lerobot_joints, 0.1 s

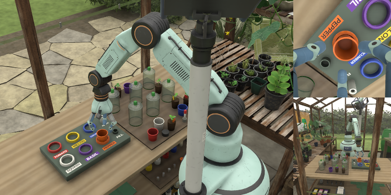R joints -17 42 99 9 39 -6, 469 181 114, -10 10 -99, 96 27 -7, 60, tips 0 -38 146, 33 19 146, -33 19 146. Torso joints 320. Base. Camera -423 753 1076, 58 -55 -60, -68 -73 1
{"j1.pos": -17.3, "j2.pos": 41.6, "j3.pos": 99.3, "j4.pos": 9.4, "j5.pos": 39.3, "j6.pos": -5.5, "grip.pos": 42, "thumb_x.pos": 0.0, "thumb_y.pos": -38.0, "thumb_z.pos": 146.5, "index_x.pos": 33.0, "index_y.pos": 18.7, "index_z.pos": 146.3, "middle_x.pos": -32.8, "middle_y.pos": 19.4, "middle_z.pos": 146.2, "t1.pos": 320.0, "forward.pos": 0.0, "left.pos": 0.0, "turn_left.pos": 0.0}

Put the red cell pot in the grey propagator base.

{"j1.pos": -14.7, "j2.pos": 37.7, "j3.pos": 105.2, "j4.pos": 8.9, "j5.pos": 38.3, "j6.pos": -12.0, "grip.pos": 43, "thumb_x.pos": 0.0, "thumb_y.pos": -38.0, "thumb_z.pos": 146.4, "index_x.pos": 33.3, "index_y.pos": 18.8, "index_z.pos": 146.3, "middle_x.pos": -33.1, "middle_y.pos": 19.7, "middle_z.pos": 146.2, "t1.pos": 319.9, "forward.pos": 0.0, "left.pos": 0.0, "turn_left.pos": 0.0}
